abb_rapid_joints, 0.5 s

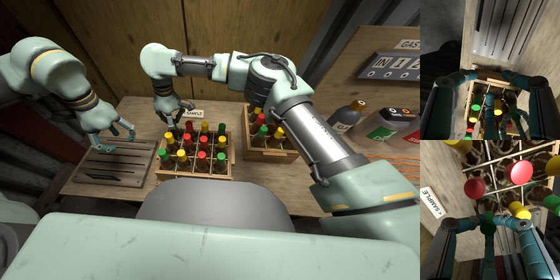R joints 93 -14 -91 68 126 -104 -20, 463 186 204, 0 6 -100, -70 71 4, 19, tips 0 -18 144, 12 7 144, -19 10 145. L joints 91 71 -77 133 -124 124 64, 342 326 249, 0 0 -100, 71 70 0, 50, tips 0 33 146, 28 -16 146, -28 -17 147. Torso joints 383. Base. Camera 99 9 626, 57 4 -82, 7 -100 0
T_ROB_R: MoveAbsJ [93.0,-13.7,-91.2,68.1,126.2,-103.9,-20.5], vmax, fine, tool0;
T_ROB_R: g_MoveTo 19.3;
T_ROB_R: Set_thumb [0.0,-18.0,144.0];
T_ROB_R: Set_index [11.6,6.9,143.9];
T_ROB_R: Set_middle [-19.1,9.7,144.7];
T_ROB_L: MoveAbsJ [90.6,71.1,-76.8,133.4,-124.1,124.3,64.2], vmax, fine, tool0;
T_ROB_L: g_MoveTo 49.7;
T_ROB_L: Set_thumb [0.0,32.9,146.4];
T_ROB_L: Set_index [28.4,-16.5,146.4];
T_ROB_L: Set_middle [-28.3,-16.8,146.5];
Set_torso [382.8];
Set_base [0.0,0.0,0.0];

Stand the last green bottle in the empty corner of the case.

T_ROB_R: MoveAbsJ [91.9,-13.7,-91.5,68.2,124.8,-103.2,-20.7], vmax, fine, tool0;
T_ROB_R: g_MoveTo 4.0;
T_ROB_R: Set_thumb [-2.0,1.2,132.8];
T_ROB_R: Set_index [-6.4,6.9,135.9];
T_ROB_R: Set_middle [14.8,-14.1,112.0];
T_ROB_L: g_MoveTo 50.3;
T_ROB_L: Set_thumb [0.0,33.6,146.6];
T_ROB_L: Set_index [27.9,-16.8,146.9];
T_ROB_L: Set_middle [-29.2,-16.6,146.8];
Set_base [0.1,-0.2,0.0];
